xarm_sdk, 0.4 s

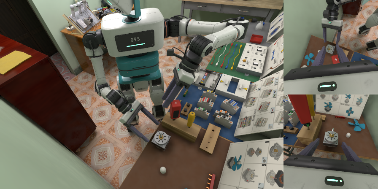R 520 5 79, 50 61 -62, 77 -64 0, 98. L 478 83 253, 17 -50 -85, -94 18 -29, 45. Base. Camera 863 -25 759, -66 1 -75, 13 99 -10
right.set_servo_cartesian([520.5, 5.5, 79.3, 180.0, -51.9, 50.4])
right.set_gripper_position(651)
left.set_servo_cartesian([478.2, 82.6, 252.9, -161.1, -26.4, -109.3])
left.set_gripper_position(299)
base.move(0.0, 0.0, 0.0)

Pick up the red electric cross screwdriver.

right.set_servo_cartesian([520.4, 5.5, 79.2, 179.9, -51.9, 50.4])
left.set_servo_cartesian([461.1, 111.3, 261.6, -162.0, -34.5, -94.1])
left.set_gripper_position(339)
